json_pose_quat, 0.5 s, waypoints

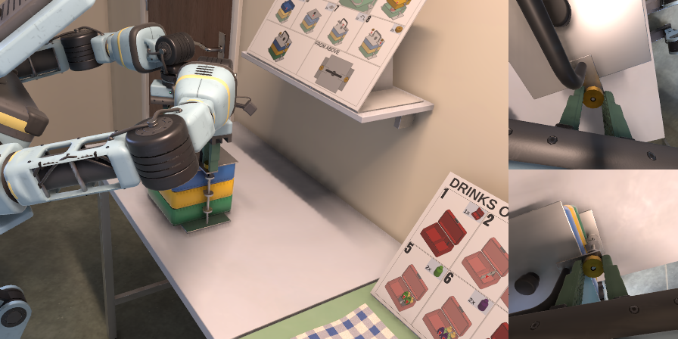R 548 -222 175, 1 0 -100, -10 -100 0, 25. L 549 -26 175, 1 0 -100, -83 56 0, 25. Base. Camera 46 -1097 711, 51 72 -48, 84 -54 9
{"right": {"position": [0.548, -0.222, 0.175], "rotation": [0.000, -0.999, 0.048, -0.004], "gripper": 0.025}, "left": {"position": [0.549, -0.026, 0.175], "rotation": [0.004, -0.472, 0.882, -0.001], "gripper": 0.025}, "base": [0.000, 0.000, 0.000]}

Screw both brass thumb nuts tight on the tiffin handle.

{"right": {"position": [0.547, -0.221, 0.174], "rotation": [0.005, -0.845, 0.535, -0.002], "gripper": 0.000}, "left": {"position": [0.550, -0.025, 0.176], "rotation": [0.003, 0.024, 1.000, 0.005], "gripper": 0.000}, "base": [0.001, 0.000, 0.000]}
